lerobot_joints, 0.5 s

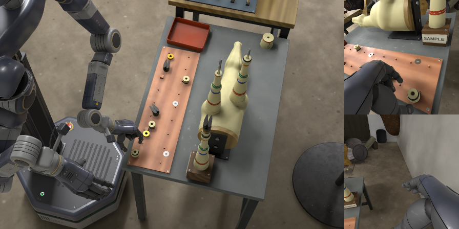R joints 99 43 -48 132 67 -100 42, 351 -337 442, 25 43 -87, 87 -50 0, 96, tips 15 -12 123, 21 106 124, 4 106 125, -13 107 122, -28 104 102. L joints -7 21 -84 70 -18 -87 143, 356 -54 55, 24 -24 -94, -70 -71 0, 31, tips 15 -15 124, 15 -79 126, 6 -43 74, -10 -40 66, -22 -39 59. Torso joints 678. Base. Camera 685 -826 1847, -11 46 -88, 97 25 1
{"right_j1.pos": 99.2, "right_j2.pos": 42.7, "right_j3.pos": -47.6, "right_j4.pos": 132.3, "right_j5.pos": 67.3, "right_j6.pos": -100.3, "right_j7.pos": 41.7, "right_grip.pos": 100, "right_thumb_x.pos": 14.9, "right_thumb_y.pos": -12.0, "right_thumb_z.pos": 123.1, "right_index_x.pos": 21.1, "right_index_y.pos": 105.6, "right_index_z.pos": 124.2, "right_middle_x.pos": 3.9, "right_middle_y.pos": 106.3, "right_middle_z.pos": 125.3, "right_ring_x.pos": -12.5, "right_ring_y.pos": 106.7, "right_ring_z.pos": 121.6, "right_little_x.pos": -28.1, "right_little_y.pos": 104.4, "right_little_z.pos": 102.2, "left_j1.pos": -6.7, "left_j2.pos": 21.3, "left_j3.pos": -83.8, "left_j4.pos": 70.2, "left_j5.pos": -17.9, "left_j6.pos": -87.2, "left_j7.pos": 142.6, "left_grip.pos": 33, "left_thumb_x.pos": 15.3, "left_thumb_y.pos": -14.8, "left_thumb_z.pos": 124.5, "left_index_x.pos": 14.9, "left_index_y.pos": -79.0, "left_index_z.pos": 125.7, "left_middle_x.pos": 6.4, "left_middle_y.pos": -43.3, "left_middle_z.pos": 73.9, "left_ring_x.pos": -9.7, "left_ring_y.pos": -40.1, "left_ring_z.pos": 65.9, "left_little_x.pos": -21.5, "left_little_y.pos": -38.6, "left_little_z.pos": 59.1, "t1.pos": 678.2, "forward.pos": 0.0, "left.pos": 0.0, "turn_left.pos": 0.0}

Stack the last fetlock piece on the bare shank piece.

{"right_j1.pos": 99.2, "right_j2.pos": 42.7, "right_j3.pos": -47.6, "right_j4.pos": 132.4, "right_j5.pos": 67.3, "right_j6.pos": -100.3, "right_j7.pos": 41.7, "right_grip.pos": 100, "right_thumb_x.pos": 14.9, "right_thumb_y.pos": -12.0, "right_thumb_z.pos": 123.1, "right_index_x.pos": 21.1, "right_index_y.pos": 105.6, "right_index_z.pos": 124.3, "right_middle_x.pos": 3.9, "right_middle_y.pos": 106.3, "right_middle_z.pos": 125.3, "right_ring_x.pos": -12.6, "right_ring_y.pos": 106.7, "right_ring_z.pos": 121.6, "right_little_x.pos": -28.2, "right_little_y.pos": 104.3, "right_little_z.pos": 102.2, "left_j1.pos": -16.9, "left_j2.pos": 24.3, "left_j3.pos": -78.4, "left_j4.pos": 58.7, "left_j5.pos": -14.4, "left_j6.pos": -81.4, "left_j7.pos": 147.4, "left_grip.pos": 19, "left_thumb_x.pos": 15.3, "left_thumb_y.pos": -22.9, "left_thumb_z.pos": 124.5, "left_index_x.pos": 15.0, "left_index_y.pos": -68.2, "left_index_z.pos": 125.7, "left_middle_x.pos": 6.4, "left_middle_y.pos": -43.9, "left_middle_z.pos": 73.8, "left_ring_x.pos": -9.7, "left_ring_y.pos": -40.1, "left_ring_z.pos": 65.8, "left_little_x.pos": -21.3, "left_little_y.pos": -38.6, "left_little_z.pos": 59.1, "t1.pos": 678.2, "forward.pos": 0.0, "left.pos": -0.1, "turn_left.pos": 0.0}
